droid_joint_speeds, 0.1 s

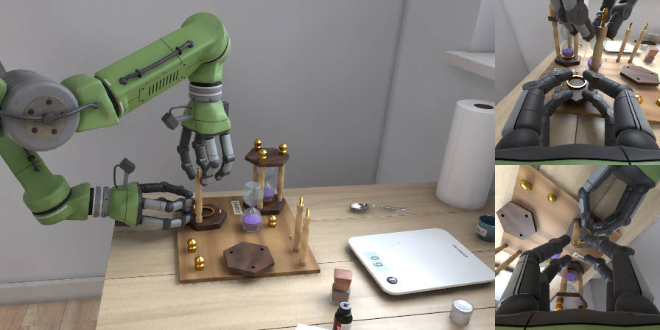R joints -34 7 49 53 125 141 34, 477 72 127, 0 0 -100, -58 81 0, 20, tips 18 -18 147, 18 18 147, -18 18 147, -18 -18 147. L joints -51 -46 48 62 66 67 7, 438 85 49, 98 11 -17, 11 -99 1, 13, tips 18 15 146, 18 -15 146, -18 -15 146, -18 15 146. Torso joints 704. Base. Camera 414 -733 506, 16 90 -41, 99 -16 4

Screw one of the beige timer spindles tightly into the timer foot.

[-0.06, -0.23, 0.47, -0.34, 0.20, -0.24, -1.78, 0.84, 0.000, 0.000, 0.000, 0.000, 0.000, 0.000, 0.000, 0.000, 0.000, 0.000, 0.000, 0.000, 0.00, 0.17, -0.41, 0.37, 0.09, -0.02, -0.14, 0.89, 0.000, 0.000, 0.000, 0.000, 0.000, 0.000, 0.000, 0.000, 0.000, 0.000, 0.000, 0.000, -0.003, 0.000, 0.000, 0.00]
